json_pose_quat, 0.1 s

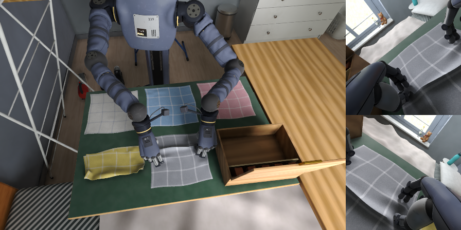R 698 129 16, -2 18 -98, 94 33 5, 31, tips 15 24 124, 24 70 125, 7 70 125, -10 40 66, -21 39 60. L 648 296 13, 4 -10 -99, -99 -11 -3, 5, tips 16 -41 121, 23 -61 124, 6 -61 123, -10 -40 60, -21 -40 54. Base. Camera 1029 220 799, -57 -5 -82, -10 100 0
{"right": {"position": [0.698, 0.129, 0.016], "rotation": [0.058, -0.575, -0.813, -0.069], "gripper": 0.031, "thumb": [0.015, 0.024, 0.124], "index": [0.024, 0.070, 0.125], "middle": [0.007, 0.070, 0.125], "ring": [-0.010, 0.040, 0.066], "little": [-0.021, 0.039, 0.060]}, "left": {"position": [0.648, 0.296, 0.013], "rotation": [0.022, 0.744, -0.665, 0.049], "gripper": 0.005, "thumb": [0.016, -0.041, 0.121], "index": [0.023, -0.061, 0.124], "middle": [0.006, -0.061, 0.123], "ring": [-0.010, -0.040, 0.060], "little": [-0.021, -0.040, 0.054]}, "base": [0.000, 0.000, 0.000]}

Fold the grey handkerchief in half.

{"right": {"position": [0.698, 0.129, 0.013], "gripper": 0.033, "thumb": [0.015, 0.022, 0.124]}, "left": {"position": [0.647, 0.296, 0.009], "rotation": [0.025, 0.745, -0.665, 0.047], "gripper": 0.013, "thumb": [0.016, -0.034, 0.123], "index": [0.024, -0.062, 0.125], "middle": [0.006, -0.063, 0.125], "ring": [-0.010, -0.041, 0.058], "little": [-0.021, -0.041, 0.053]}}
